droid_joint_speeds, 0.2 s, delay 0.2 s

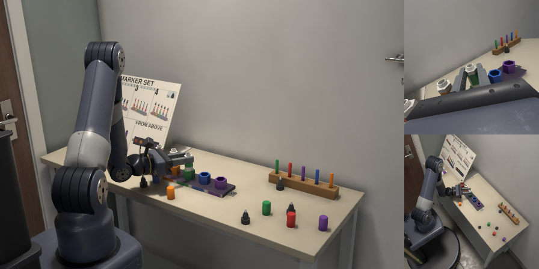R joints -27 48 123 -122 83 -7, 495 10 86, 86 -50 -5, -51 -86 0, 27. Torso joints 454. Base. Camera -555 -839 693, 74 56 -37, 59 -81 -3

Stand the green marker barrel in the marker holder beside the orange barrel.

[0.03, 0.01, 0.01, -0.07, 0.01, 0.05, 0.66, 0.000, 0.000, 0.000, 0.00]
